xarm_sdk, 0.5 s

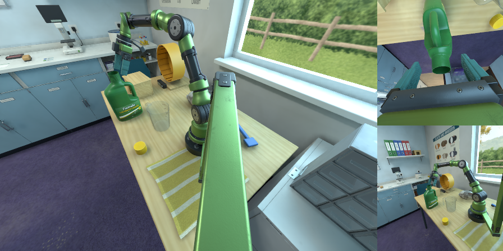R 462 -186 290, 31 36 -88, -76 65 0, 94. Camera -6 420 549, 12 -70 -71, -99 -17 0
arm.set_servo_cartesian([462.5, -186.2, 290.4, -179.8, 28.5, -130.2])
arm.set_gripper_position(850)

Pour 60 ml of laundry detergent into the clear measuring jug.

arm.set_servo_cartesian([479.2, -166.4, 212.6, -179.8, 44.7, -131.4])
